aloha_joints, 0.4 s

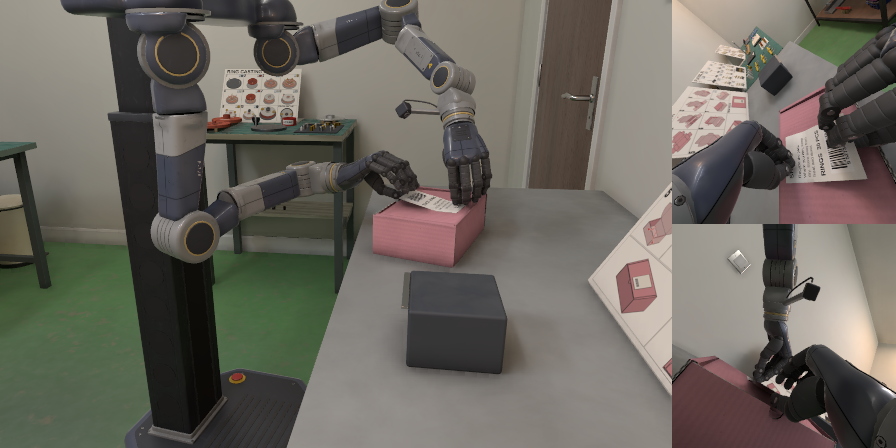R joints -40 1 -26 93 -97 -79 88, 431 8 898, 86 -20 -47, 46 -13 88, 14, tips 18 32 125, 22 61 125, 4 61 124, -12 56 120, -27 61 109. L joints 22 102 -117 81 -51 30 135, 530 4 889, 14 2 -99, -18 98 -1, 0, tips 13 -44 123, 22 -47 124, 5 -49 125, -13 -51 122, -28 -53 109. Torso joints 533. Base. Camera 587 -973 1158, -28 91 -32, 96 29 -1
[0.391, 1.781, -2.051, 1.416, -0.899, 0.531, 2.355, 0.00, 0.013, -0.044, 0.123, 0.022, -0.047, 0.124, 0.005, -0.049, 0.125, -0.013, -0.051, 0.122, -0.028, -0.053, 0.109, -0.701, 0.024, -0.449, 1.625, -1.700, -1.385, 1.537, 0.14, 0.018, 0.032, 0.125, 0.022, 0.061, 0.125, 0.004, 0.061, 0.124, -0.012, 0.056, 0.120, -0.027, 0.061, 0.109, 0.533, 0.000, 0.000, 0.000]

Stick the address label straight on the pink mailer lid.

[0.389, 1.731, -2.066, 1.389, -0.910, 0.524, 2.319, 0.00, 0.019, -0.071, 0.110, 0.020, -0.036, 0.118, 0.005, -0.042, 0.121, -0.013, -0.051, 0.122, -0.028, -0.053, 0.109, -0.750, 0.004, -0.499, 1.651, -1.710, -1.474, 1.516, 0.20, 0.013, 0.029, 0.124, 0.021, 0.062, 0.125, 0.004, 0.062, 0.125, -0.013, 0.063, 0.122, -0.028, 0.065, 0.109, 0.532, -0.001, 0.000, 0.000]
